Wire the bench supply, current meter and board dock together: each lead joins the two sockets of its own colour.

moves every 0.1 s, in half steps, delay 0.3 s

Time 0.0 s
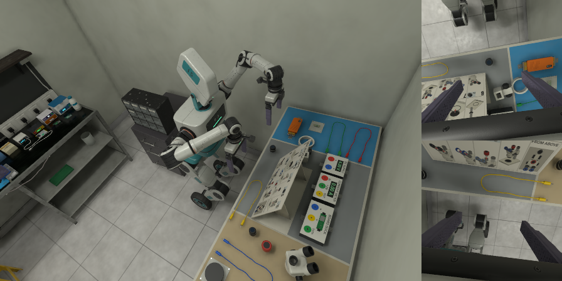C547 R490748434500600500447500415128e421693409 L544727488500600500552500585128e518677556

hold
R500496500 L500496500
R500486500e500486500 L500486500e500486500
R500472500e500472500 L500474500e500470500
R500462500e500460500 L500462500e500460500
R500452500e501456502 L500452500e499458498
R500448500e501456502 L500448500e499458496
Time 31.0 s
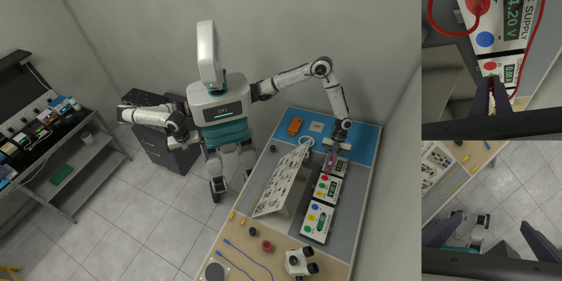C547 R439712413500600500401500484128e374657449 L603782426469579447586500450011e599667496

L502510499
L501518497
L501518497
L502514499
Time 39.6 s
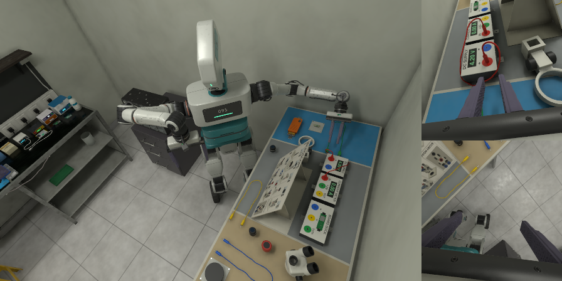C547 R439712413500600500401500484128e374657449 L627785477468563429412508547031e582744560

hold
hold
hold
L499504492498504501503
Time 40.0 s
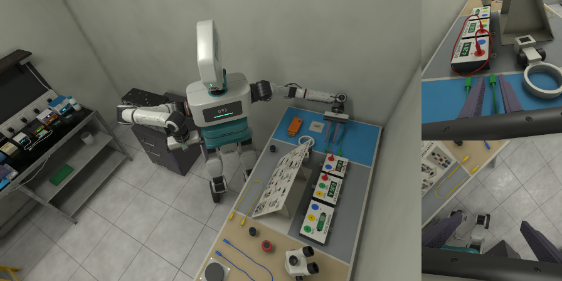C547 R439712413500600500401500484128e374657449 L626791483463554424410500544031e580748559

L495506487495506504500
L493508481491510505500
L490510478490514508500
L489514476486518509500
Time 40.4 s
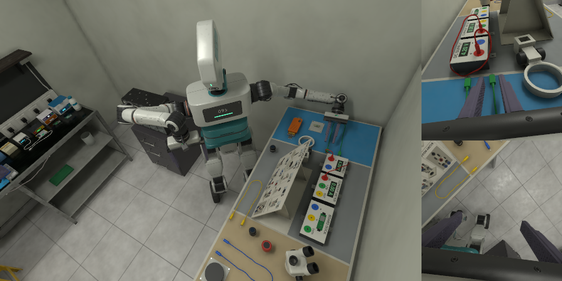C547 R439712413500600500401500484128e374657449 L626792482461553424411500546031e581748559

L487516477485520510500
L489520481488518507500
L490524485493512505500
L491524488
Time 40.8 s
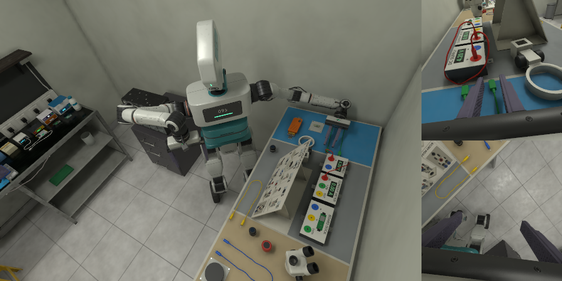C547 R439712413500600500401500484128e374657449 L623794478450543425417499556034e586749551

L495520493
L497514499500500500500
hold
L500500500
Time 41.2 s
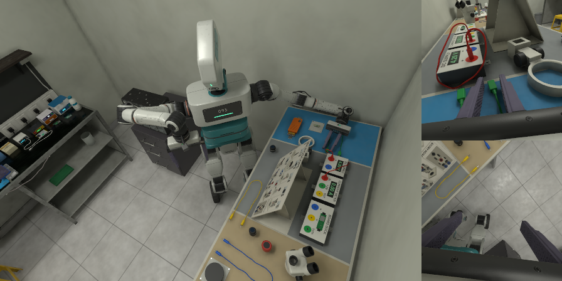C547 R439712413500600500401500484128e374657449 L621799474443538427421500562034e591750541

L500498500499500498466
L500500500
L500500500500500500500
hold
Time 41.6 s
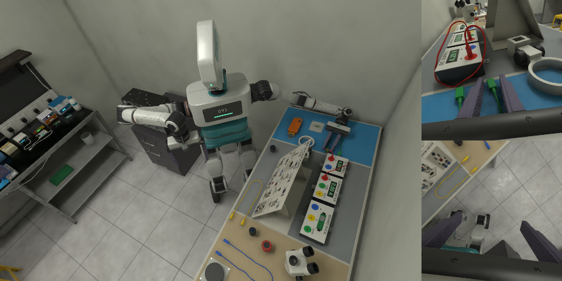C547 R439712413500600500401500484128e374657449 L621800474443537427421500562034e591750540

hold
hold
hold
hold
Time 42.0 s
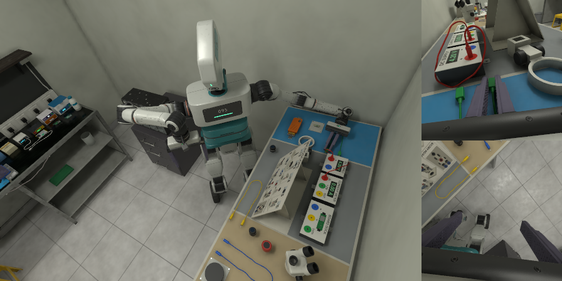C547 R439712413500600500401500484128e374657449 L621800474443538427421500562015e591750540

L501482502504498500500
L499462509510496498500
L498444524526492495500
L500432539540486493500
L499428549552476491500e473448589
L496430557560470488500e469450578
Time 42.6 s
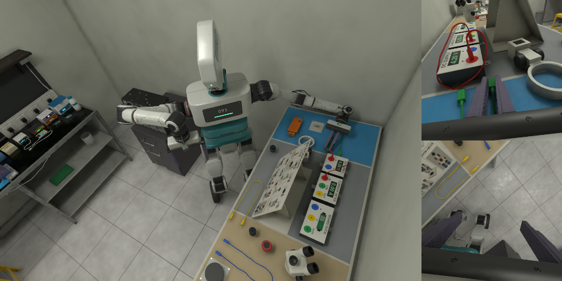C547 R439712413500600500401500484128e374657449 L621796475444541428420498560015e589749545

L493428556561466481500e471472554
L492426552561462469500e475482537
L492426535553466454500e488488519
L489424498540486436500e507486502
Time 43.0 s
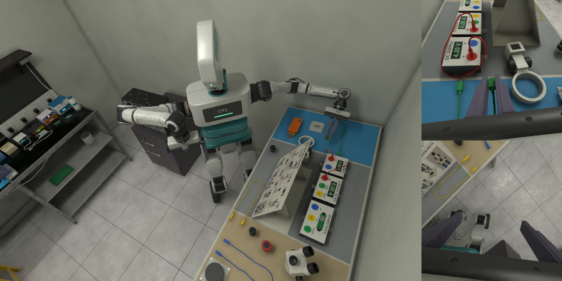C547 R439712413500600500401500484128e374657449 L621782486460570441411485542015e583739564

L487426454526510426500
L479440416512526436500e548480463
L472454391501530457500e562488438
L465468378488518492500
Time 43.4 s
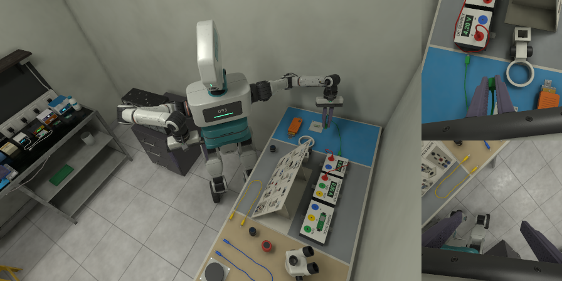C547 R439712413500600500401500484128e374657449 L620765492501595468402508519015e581735569

L456482376478500525500
L447494375470486556500
L446506377467480577500
L452522383468480587500e514502469
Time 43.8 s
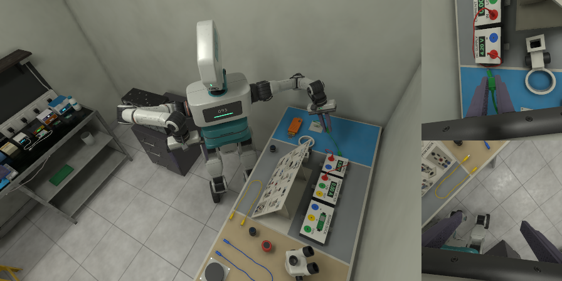C547 R439712413500600500401500484128e374657449 L614754471527591468414537534015e593731557

L460536393472484590500
L470548409474490584500
L481552422476496577500
L489550436486494565500
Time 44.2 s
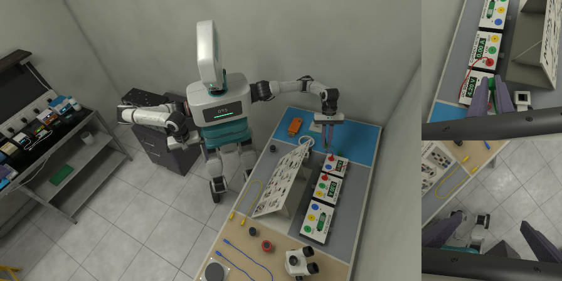C547 R439712413500600500401500484128e374657449 L603756445487586451402496518015e601728546

L494542449502492551500
L495538457511494541500
L497536458512494538500
L499530464522490530500
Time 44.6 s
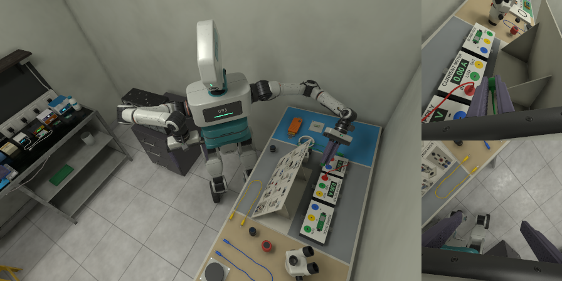C547 R439712413500600500401500484128e374657449 L598767427447559439418445518015e603730537

L498524471541488519500
L500518477555488509500
L501512480563486502500
L501508487571482495500
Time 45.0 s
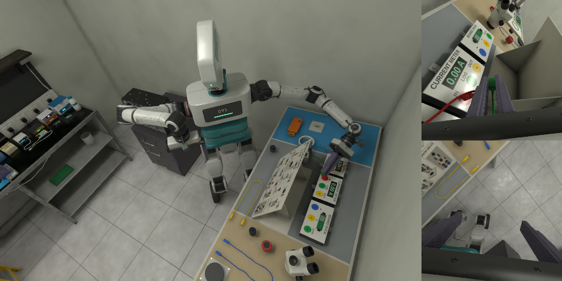C547 R439712413500600500401500484128e374657449 L597774420435549441435425510015e606731524

L502506489578480486500
L502506489581476478500
L502508489581472472500
L503512490574472468500
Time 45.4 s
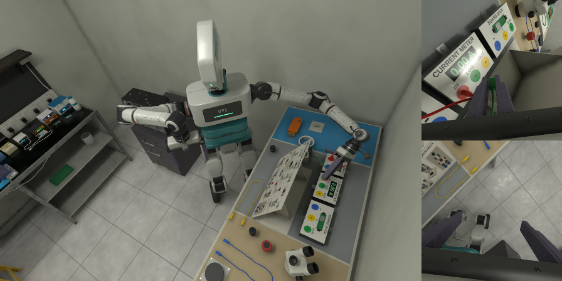C547 R439712413500600500401500484128e374657449 L596777415437566459441425471015e606729508

L501518491563474470500
L500526494545482477500
L499528496524490485500
L499518498510496492500
